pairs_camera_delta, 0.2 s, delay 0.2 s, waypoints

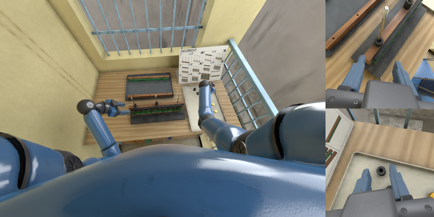R 434 -168 956, 61 -1 80, 51 77 -38, 38. L -243 1 704, 53 3 85, 55 75 -37, 55. Base. Camera 849, 0 -44 -90

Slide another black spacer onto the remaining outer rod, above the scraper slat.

R: position x=+5 y=+0 z=+11 rotation rx=+0.1 ry=+0.0 rz=+0.0 | L: position x=+0 y=+0 z=-1 | base forward=+0 left=+0 turn_left=+0.0
